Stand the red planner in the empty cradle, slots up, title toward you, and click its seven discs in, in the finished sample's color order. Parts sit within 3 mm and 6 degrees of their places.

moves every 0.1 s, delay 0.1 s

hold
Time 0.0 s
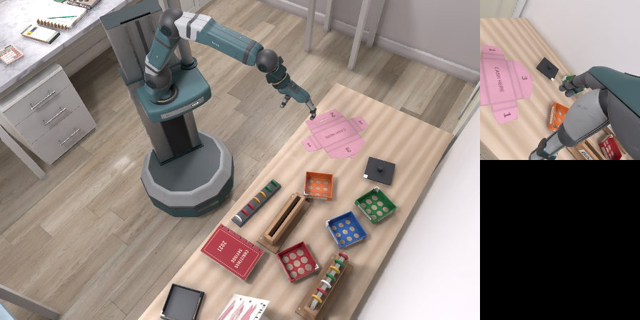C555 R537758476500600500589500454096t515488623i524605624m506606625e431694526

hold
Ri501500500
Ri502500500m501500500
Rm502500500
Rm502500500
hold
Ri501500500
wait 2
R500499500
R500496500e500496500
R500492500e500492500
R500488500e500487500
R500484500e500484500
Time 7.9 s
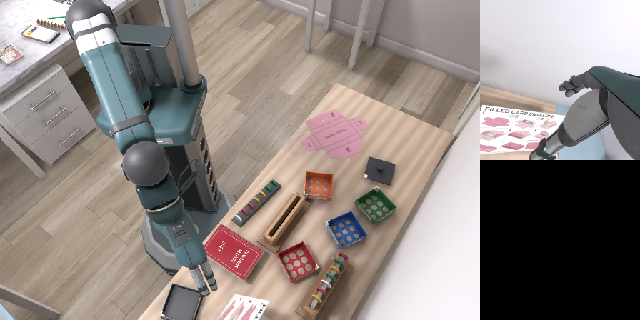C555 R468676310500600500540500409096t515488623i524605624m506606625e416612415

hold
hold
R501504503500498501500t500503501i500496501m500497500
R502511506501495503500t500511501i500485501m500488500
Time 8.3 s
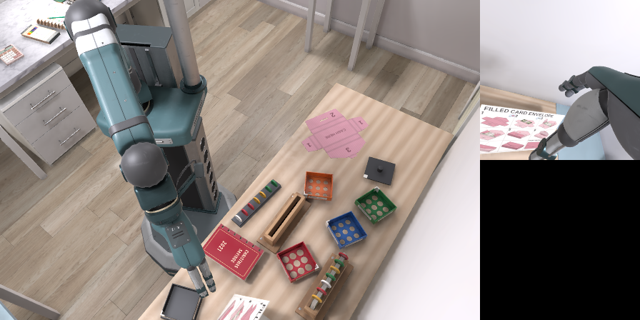C555 R467677310500600500541500409096t515488623i524604625m506606625e416612415

R505521512501491506500t500511501m500488500
R507528517502487509500t500512500i500489500m500488500
R508532520502484510500t500511500i500489500m500488500
R508534520502484510500t500512500i500488500m500488500
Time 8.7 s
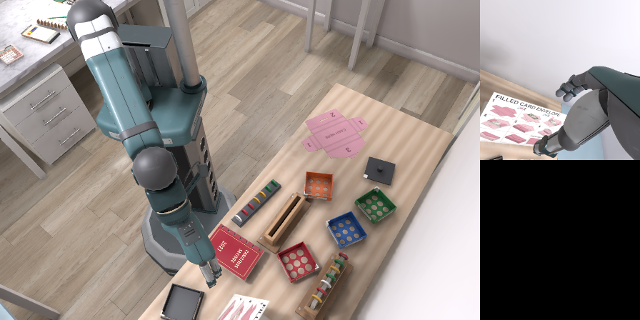C555 R469687316488599501556507417070t515503624i524587626m506590625e418613415

R508535520502484510500t500513500i500489500m500488500
R509535521502483509500t500503500i500500499m500499500
R509534522502483509500t500510499i499497499m500495499
R509534522502483509500t500503500i500498500m500496500
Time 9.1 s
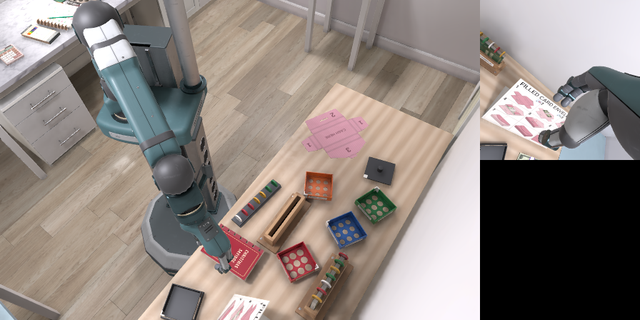C555 R471702325475597499572518433052t515514624i524580625m506582625e421614414

R509534521502482509500t500503500
R509534521502482509500t500507499i500496500m500496499
R508534520502483508500t500501500i500499500m500499500
R507534521502483508500t500499500i500501500
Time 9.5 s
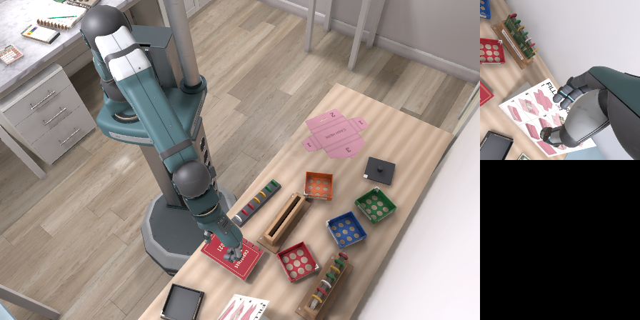C555 R474716333464593493584529454040t515520624i524575625m506576625e425616412

R507533521502483508500
R508533521502482507500
R508533521502482507500
R507533521503482507500
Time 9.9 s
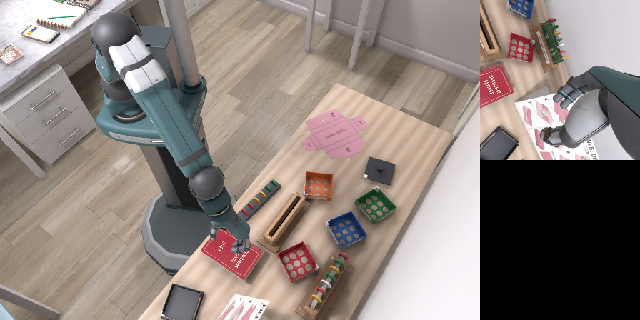C555 R476730341457589485589539477044t515517624i524577625m506577625e430619410

R507533521503482507500
R507533521502482506500
R507533521502482506500
R507532520502482506500
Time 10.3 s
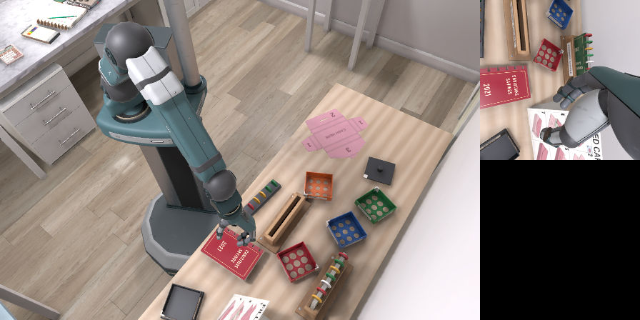C555 R478744349454585475588548502044t515517624i524577625m506577625e436624407

R506532520503482506500
R506532521503482506500
R506532521502482505500
R506532521502481505500
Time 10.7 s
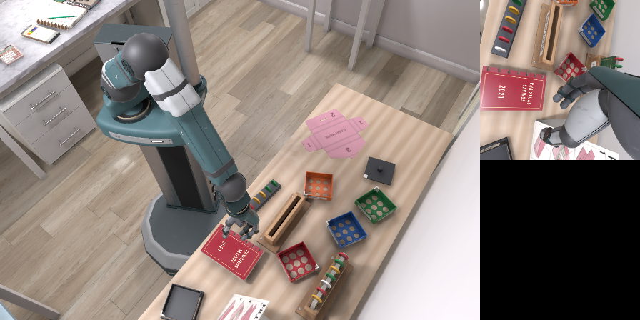C555 R480757357454582466579555526044t515517624i524577625m506577625e443630405

R506532520503481505500
R506532520503481505500
R506531519503482505500
R505531520503482504500
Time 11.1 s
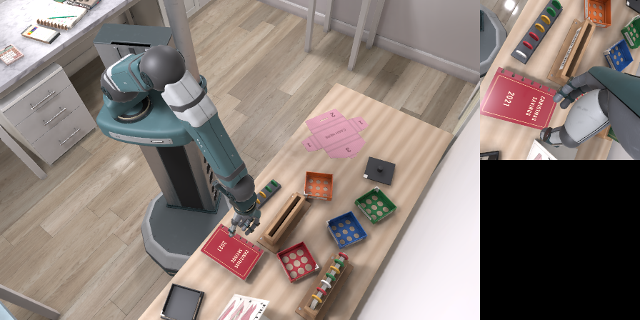C555 R483770365458580457565559548044t515517624i524577625m506577625e451638404

R505530520503482504500
R505529519503482504500
R504523514502486503500
R502515509501491502500
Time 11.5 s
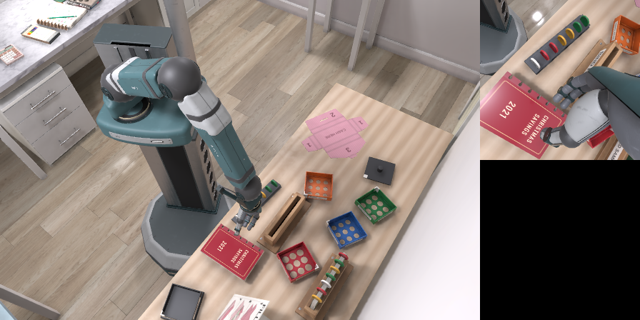C555 R485782372465580451548560564044t515517624i524577625m506577625e458646404

R501507505501496501500
hold
hold
hold
R498505499
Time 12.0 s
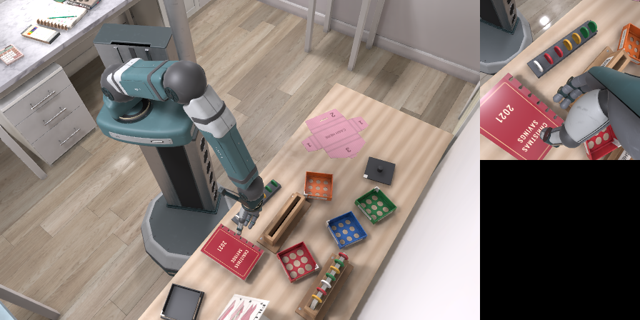C555 R485784374466580450545560566044t515517624i524577625m506577625e459647404

R496511499
R495522500500501500500
R494529500
R494531500500501500500
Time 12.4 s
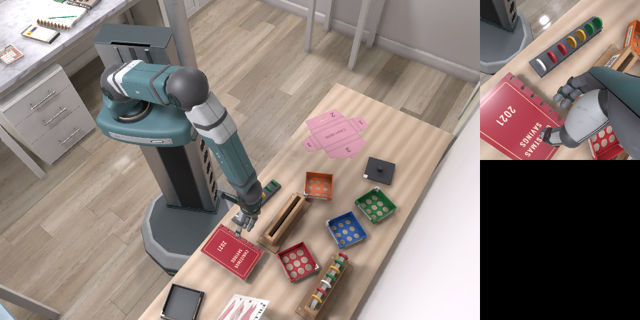C555 R483790374465580451545560566044t515517624i524577625m506577625e460651403

R495528499
R497526499
R497524498
R496519496
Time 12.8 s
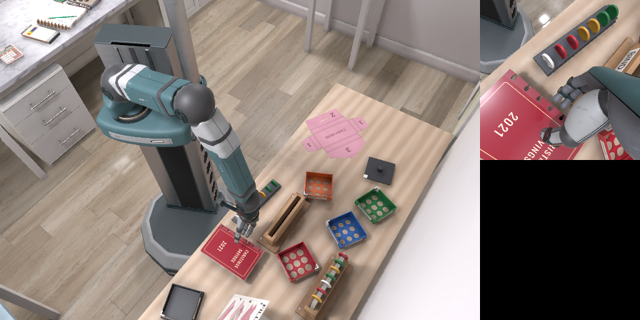C555 R482803373465580451546560566044t515517624i524577625m506577625e463663399

R495514494
R494509492
R494505493t500505500i500495500m500495500
R495501495
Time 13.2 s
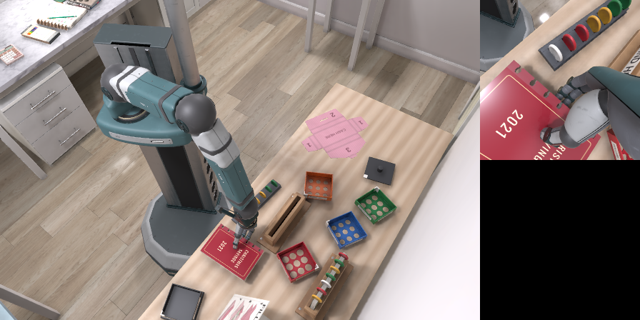C555 R480808370465580451546560566043t515518624i524576625m506575625e463667396

R497500497500501500500i500495500m500495500
Rt500504500i500501500m500495500
Rm500495500
Rt500503500m500495500
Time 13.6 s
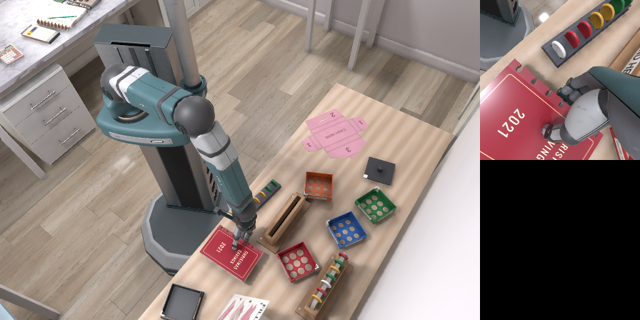C555 R479808369465580451546560565033t515523624i524575625m506569626e462667396

Rt500504500m501500500
Rm500501500
Ri500497500m500496499
Rt501511497i499493499m499491497
Rt502519494i499489498m499487495
Rt502521493i499490498m500488495
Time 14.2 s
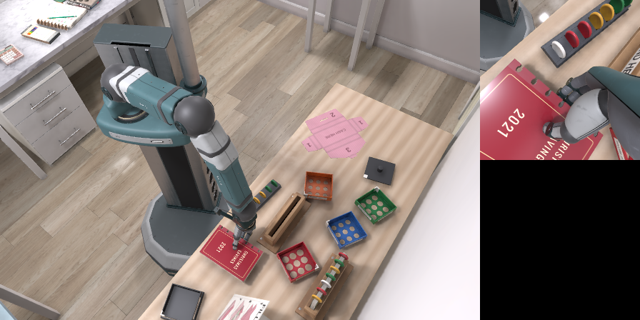C555 R479808369465580451546560565027t515527624i523571625m506566625e462667396

R500499500t502522493i499491498m500488496
R500498500
R500497500t502522493
R500496500t502522493m499489496
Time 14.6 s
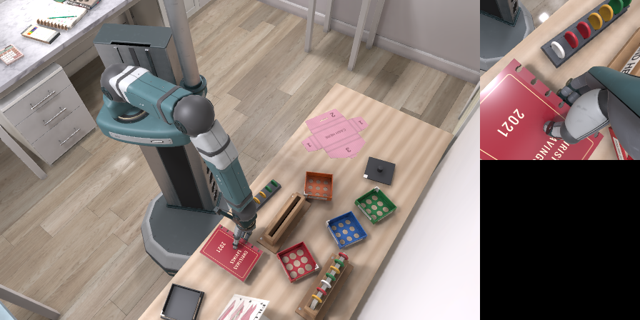C555 R479807369465580451546560565023t516528624i523568624m506564625e462666396

R500494500
R500492500
R500490500t501520494i500493499m500488496
R500488500
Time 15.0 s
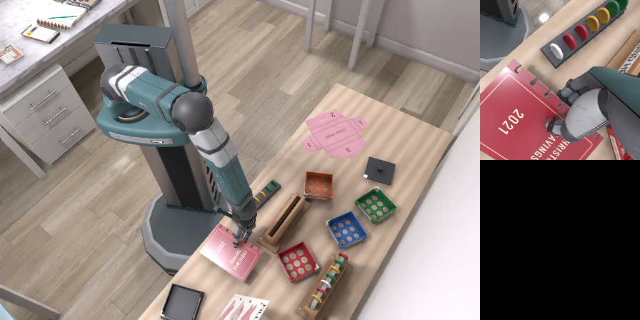C555 R479804369465580451546560565016t516533623i523565624m506563625e461663396

R500486500m500487495
R500484501t501518494i499495499m499486495
R500478501i499495499
R501471501t501518493
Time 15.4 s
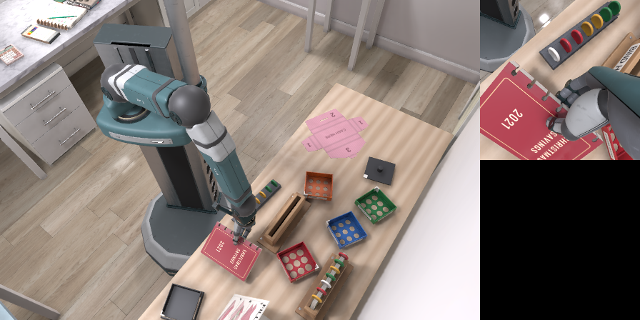C555 R479797369465580451546560565011t516535623i523562624m506560624e460657398

R503469502498503498500t501519493i500496499
R508470504497507497500i500495499
R513475506496512495500
R516480507495516493500
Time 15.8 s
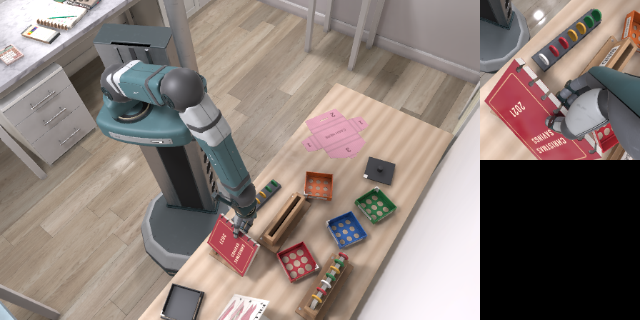C555 R482785371464580452555560558010t517535623i523562624m506558624e457647402

R517485509495517492500t499520493i500494499m500490497
R517487509496517491500
R517489509497517491500
R517489508497517490500
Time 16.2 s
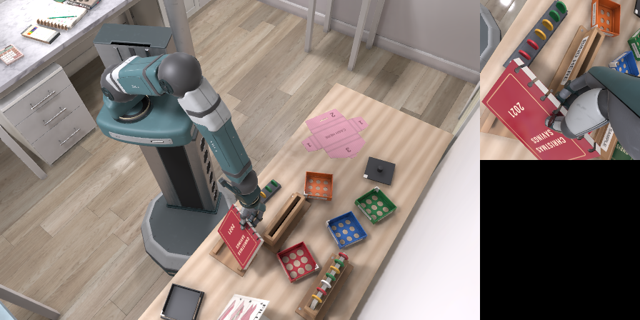C555 R489780375463582456574554539010t517535624i524561624m507558625e457642407

R517489508498516490500
R516489508499516490500t498520491i499495498m499489495
R516490508499516489500
R516490507500516489500
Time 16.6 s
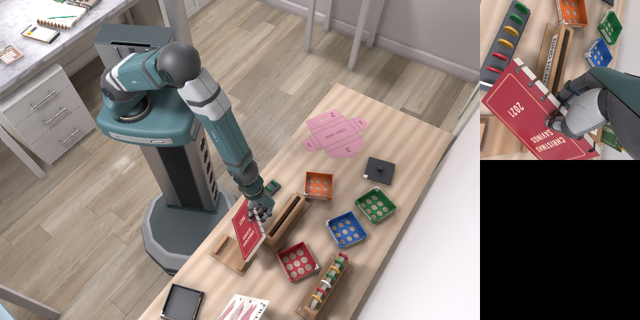C555 R496776379466587463589543519010t517535624i524561624m507558625e457638411

R516490508501516489500
R515489508501516488500
R515489508501515488500
R515490508502515488500
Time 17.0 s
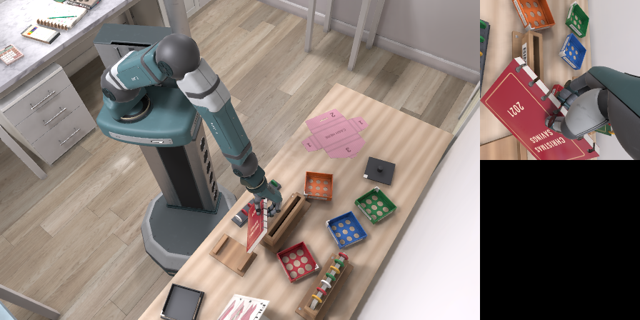C555 R503772383474592472596527498010t517535624i523561624m507558624e457635414

R515490507503515488500
R514490507503514487500
R514490508503514487500
R514491508504514487500
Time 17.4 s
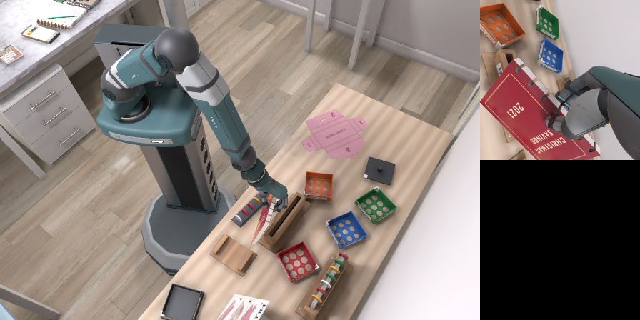C555 R509768386486597481597510478010t517535624i523561624m507558624e456633417

R515491508505514487500
R514492507505513487500
R514493508506512487500t497521492i500496499m499490496
R513495508506512487500
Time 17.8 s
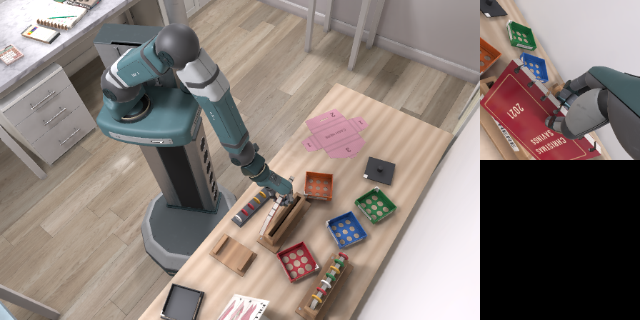C555 R516765390502600491592495460010t516535624i524561624m507558624e457633419

R510499506505509490500
R506503503503505494500
R502503502501502497500
hold
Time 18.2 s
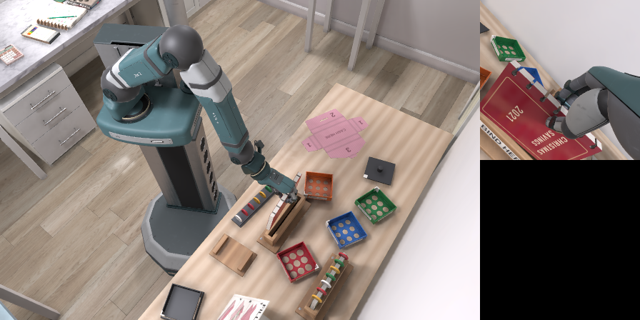C555 R519766392511599496587488452010t515535624i524561624m507559625e459635419

hold
hold
R500499500
hold
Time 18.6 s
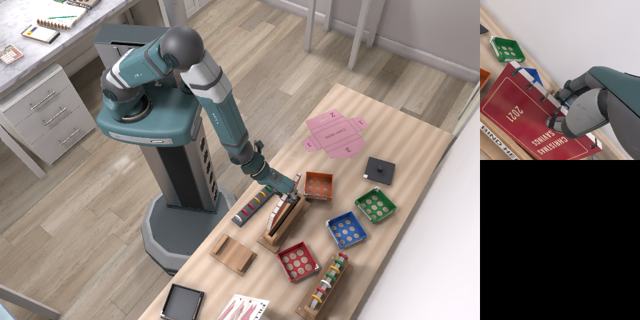C555 R519766392512599496587488452010t515535624i524561624m507559625e459635419

R499501499500501498500
R498505498500502496500
R497510497499504493500
R497513496499504491500
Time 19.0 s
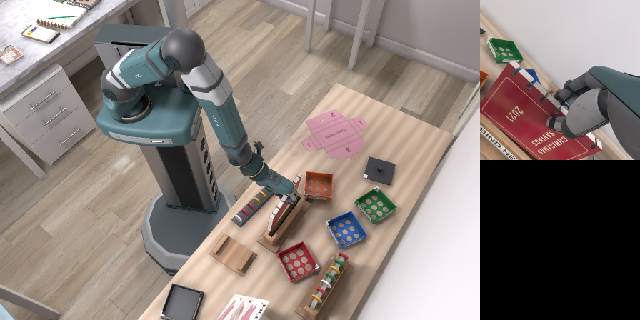C555 R519768391517598495584483449010t515535624i524561624m507559625e460637418

R497511496499504492500
R498508497499503495500
Rt499521491i499497499m499488494
R499500500
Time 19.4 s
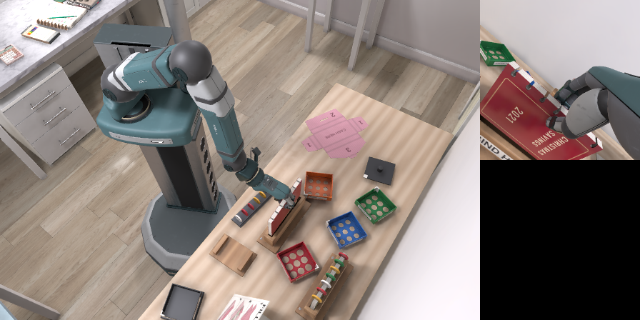C555 R519772389524597493581476446010t515535624i524561624m507559625e463642415

R499499500500500500500
hold
hold
R500501501500500499500
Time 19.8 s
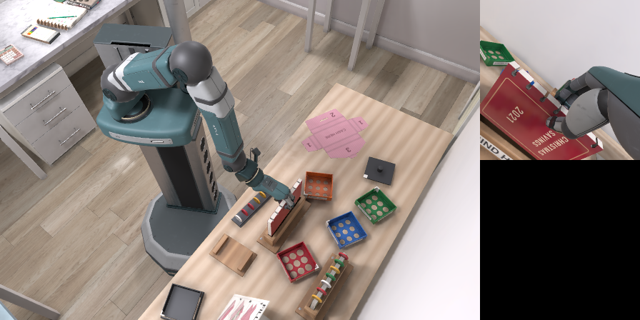C555 R518772389524597493581476446010t515535624i523562624m507559625e463642415

R500502501
R500501501500500499500
R500500501
R500503501
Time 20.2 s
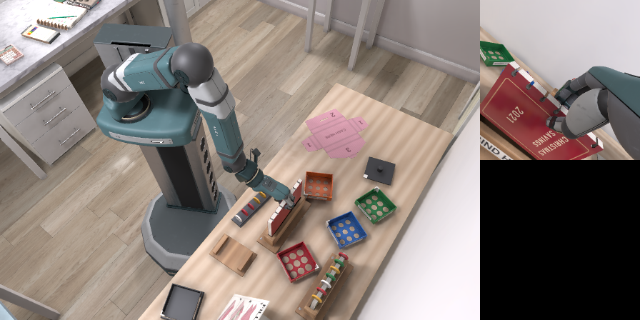C555 R519773390525596493580475446010t515535624i523562624m507559625e463643415

R500506500
R500508500
R499510500
R499509500
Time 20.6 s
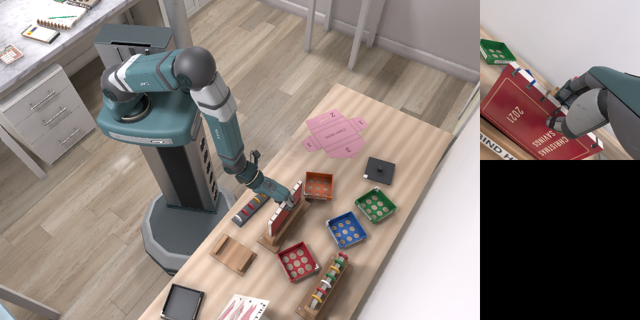C555 R519777390525596493580475446010t515535624i523562624m507559625e465647414

R500507500
R500504500
hold
hold
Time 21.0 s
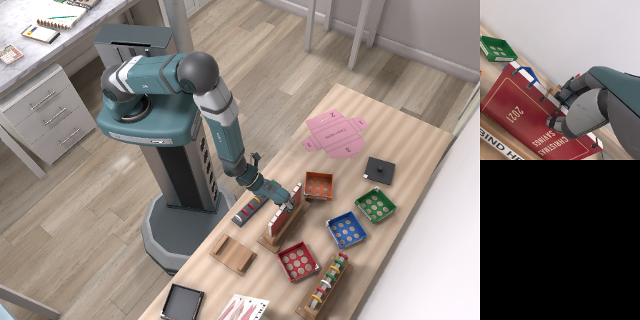C555 R519779389525596493580475446010t515535624i523562624m507559625e466649413

R499499501
hold
hold
hold
R500499501
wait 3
R500502501499499500500
R501506502499498501500
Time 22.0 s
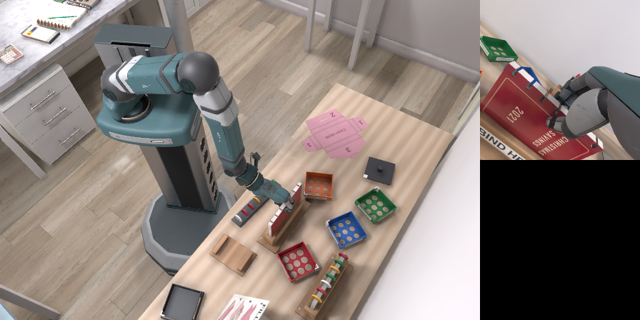C555 R519779390526596493580475446010t515535624i523562624m507559625e466649413

R502512503498496503500
R503515504497495503500
R502514503498496502500
R500512502
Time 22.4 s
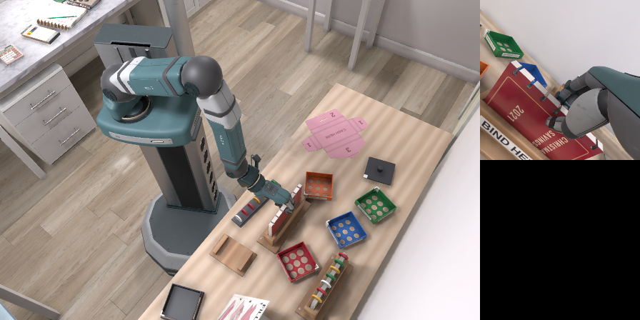C555 R519784391523597491584476451010t515536624i523562624m507559625e469654413

R500509501
R500507501
R500503500
hold
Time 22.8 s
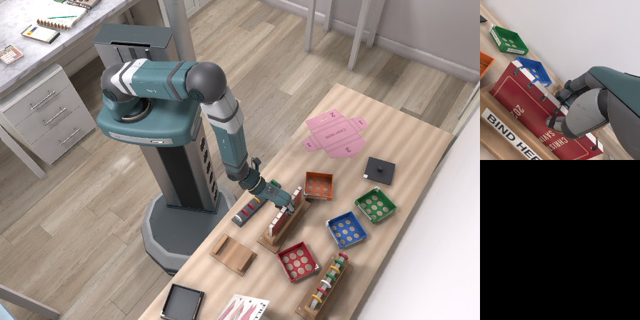C555 R520788391522597491584476452010t516536624i523562624m507559625e470657413

hold
R500500500500500500500t499511497i500498500m499494498
Rt500501500i500499500m500499500
R500500501t500498500i500502500m500502500
Rt500497500i500504500m500504500
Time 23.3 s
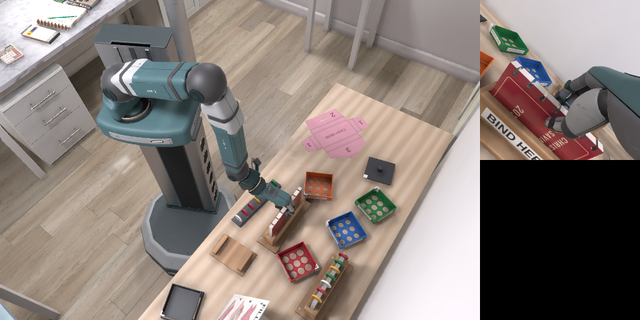C555 R520788391522597491584476452013t516533624i524563625m507560625e470657413

Rt499496500i500505500m500504500
Ri500503500
Rt500496500i500499500m500504500
Rt500497500i500499500
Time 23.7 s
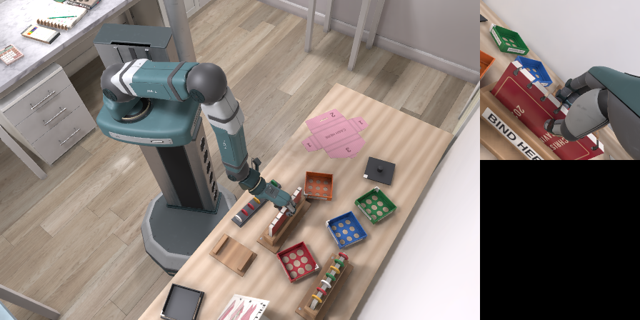C555 R520788391522597491584476452021t515530624i524567625m506564625e470657413

R500497500
R500492500t500498500
R500484501t500505501i500498501m500496501
R500475503500499501500t500505500
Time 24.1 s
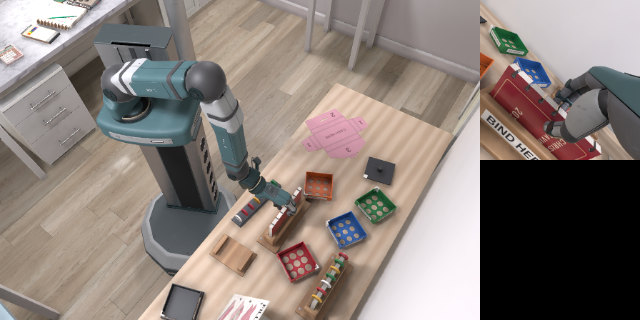C555 R520786391522597491584476452024t515527624i524566625m506566625e470656413

R505472513499495502500t500505500i500497500m500495500
R511475528497490504500i500499500m500499500
R516481540496485506500t500506499i500497500m500497499
R517485545496484506500t500501500i500497500m500498500
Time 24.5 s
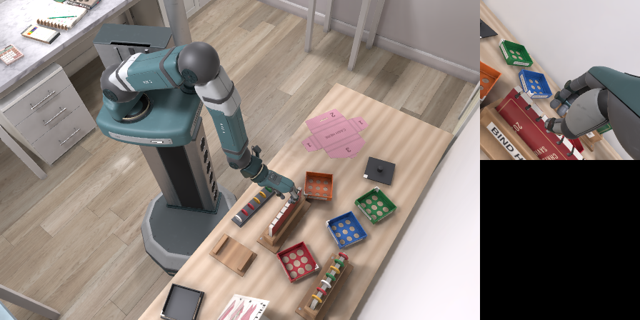C555 R523775401519598490591479464014t516533624i524563625m506562625e467644421

R517488544497485506500t500504499i500498499m500497499
R514490539497486505500t500498500i500498500m500499500
R512492531497489504500
R508495521498493502500m500501500
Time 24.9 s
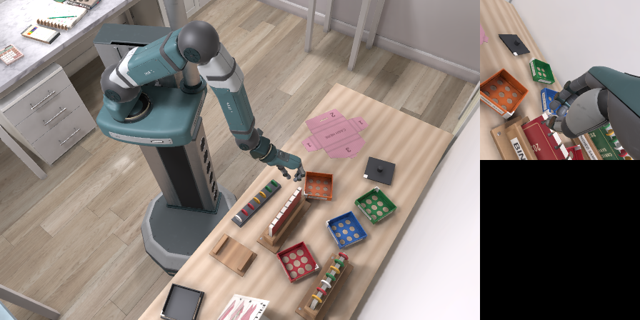C555 R527771415514598488597484482010t516535624i524560625m506559625e467640429

R505497512499496501500
R502499506
hold
hold
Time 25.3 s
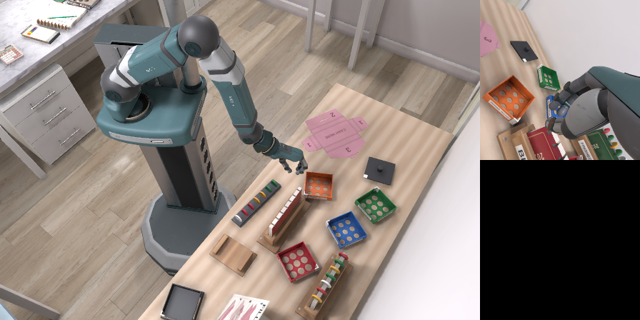C555 R529770420513598487598485487011t515533624i524560625m506560625e467638433

hold
B503500498
B513500491
B527500482
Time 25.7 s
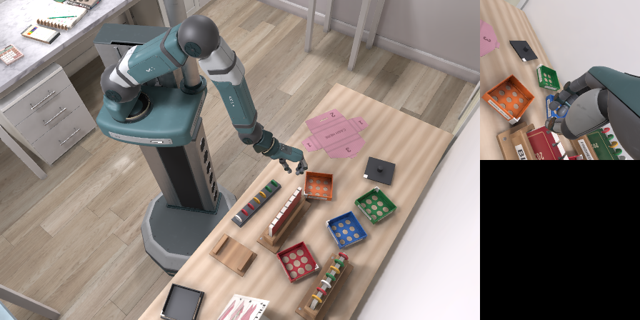C555 R528770416513598487598485485012t515533624i524560625m506560625e466638430

B541499478
R498500497 B552499473
R499500499 B559499466
B562499463
